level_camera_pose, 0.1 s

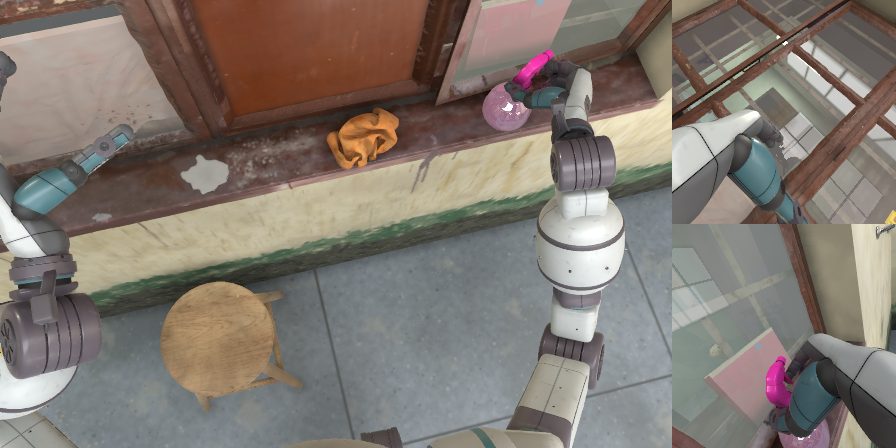R 362 906 566, -50 58 65, 79 0 61, 32, tips 22 22 153, 21 95 154, 9 54 85. L -302 529 298, 46 -8 88, 85 31 -42, 119, tips 21 13 152, 30 -130 154, 6 -130 154. Camera 1880, 0 96 29, 100 0 0
R590727391450558565579500561032t500500500i500500500m500500500 L425632325546492588585531458119t500500500i500500500m500500500

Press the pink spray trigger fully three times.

R590727391450558565579500561034t499499500i500501500m500500508
